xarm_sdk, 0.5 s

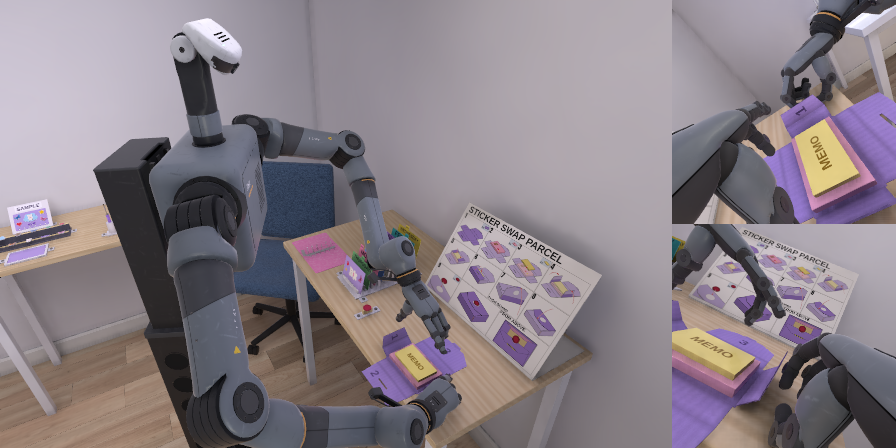R 515 -221 12, 20 45 -87, 80 43 41, 6, tips 18 31 107, 25 63 109, 6 44 75, -13 40 67. L 504 -63 61, 1 -10 -99, -53 85 -9, 96, tips 19 30 114, 33 -143 96, 6 -99 124, -16 -89 119. Base. Camera 300 -827 852, 0 86 -50, 100 -3 -5
right.set_servo_cartesian([514.8, -220.6, 12.2, 154.7, -15.8, 125.7])
right.set_gripper_position(55)
right.move_thumb(17.6, 30.7, 107.5)
right.move_index(25.4, 63.0, 108.9)
right.move_middle(5.6, 43.8, 75.4)
right.move_ring(-13.1, 40.3, 67.2)
left.set_servo_cartesian([504.2, -63.0, 60.9, -174.6, -2.5, -148.4])
left.set_gripper_position(850)
left.move_thumb(19.4, 30.4, 113.5)
left.move_index(33.3, -142.7, 96.3)
left.move_middle(5.6, -98.6, 124.2)
left.move_ring(-16.4, -89.4, 118.7)
base.move(0.0, 0.0, 0.0)

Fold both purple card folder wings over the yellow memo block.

right.set_servo_cartesian([515.0, -220.4, 11.2, 154.7, -15.8, 125.7])
right.set_gripper_position(73)
right.move_thumb(16.7, 28.6, 107.5)
right.move_index(25.4, 63.5, 108.9)
right.move_middle(5.6, 43.8, 75.7)
right.move_ring(-13.1, 40.1, 66.9)
left.set_servo_cartesian([511.8, -77.1, 26.1, -173.5, -2.4, -148.4])
left.move_thumb(19.1, 30.3, 113.4)
left.move_index(33.2, -142.8, 96.2)
left.move_middle(5.6, -98.9, 124.3)
left.move_ring(-16.9, -98.7, 121.2)
